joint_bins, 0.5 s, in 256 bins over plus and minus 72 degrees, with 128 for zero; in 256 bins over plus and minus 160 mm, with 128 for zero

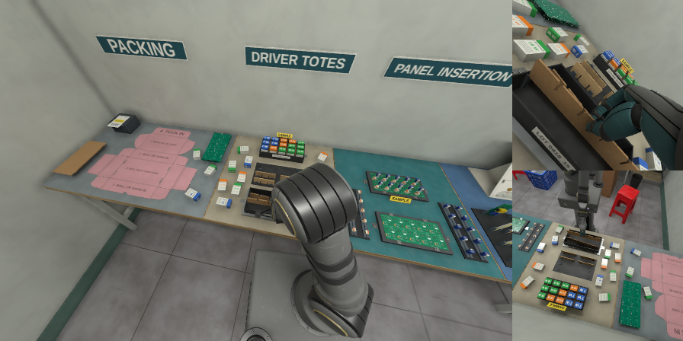R joints -60 23 -30 146 23 -26 10, 387 134 73, 11 3 -99, 99 3 11, 0, tips 12 35 104, 18 45 105, 3 44 105. Torso joints 541. Base. Camera 14 168 753, 62 7 -78, 12 -99 0

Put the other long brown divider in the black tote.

130 132 131 127 126 125 132 0 128 128 128 128 128 128 128 128 128 128 128 128 128
